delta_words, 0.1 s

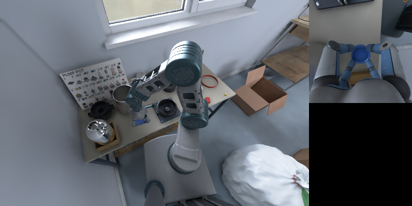R -97 686 307, -1 100 0, -45 0 -89, 52, tips 0 -35 157, 35 0 157, 0 36 157, -35 0 157. Base. Camera 783, 0 84 54, 100 0 0

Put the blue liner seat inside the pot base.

R right 42 up 5 away 28 cw 4 close 14t500512495i480500492m500479492r518500493
